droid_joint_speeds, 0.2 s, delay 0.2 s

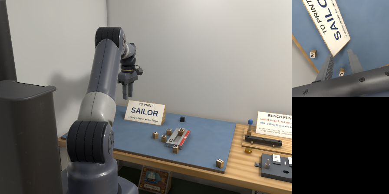R joints -19 53 46 1 82 -68, 628 195 126, 0 1 -100, -100 7 0, 34. Torso joints 477. Base. Camera -502 -433 537, 86 40 -31, 43 -90 0

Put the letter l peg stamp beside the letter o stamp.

[-0.05, 0.09, -0.17, 0.00, 0.08, -0.25, 0.69, 0.000, 0.000, 0.002, 0.00]
